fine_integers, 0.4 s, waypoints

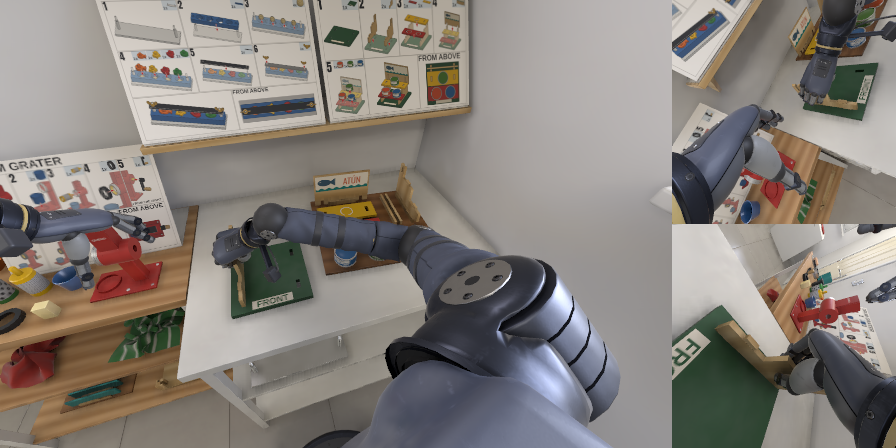R 577 -167 62, 41 -19 -89, 46 89 2, 5, tips 14 37 125, 21 57 126, 3 57 125, -12 60 122, -28 67 110. L 607 17 213, 0 0 -100, -37 93 0, 96, tips 15 12 123, 21 -106 124, 4 -106 125, -13 -107 122, -28 -104 102. Base. Head -45 44. Camera 108 -58 592, 51 -51 -70, -71 -71 0
57676,-16669,6220,6398,26068,-1182,513,1423,3670,12461,2072,5671,12637,336,5695,12479,-1240,6045,12167,-2776,6729,10965,60739,1682,21277,5984,-30836,-25,9600,1506,1200,12308,2108,-10566,12424,399,-10620,12530,-1253,-10689,12155,-2813,-10438,10221,0,0,0,-7870,7691

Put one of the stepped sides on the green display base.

57674,-16671,6169,6510,26050,-1217,1278,1432,3223,12495,2075,6118,12662,330,6042,12440,-1241,6573,12168,-2776,7253,10965,60762,1615,21248,6138,-30822,8,9600,1507,1198,12309,2108,-10566,12424,399,-10620,12530,-1253,-10689,12155,-2813,-10438,10221,-3,-1,-2,-7821,7684
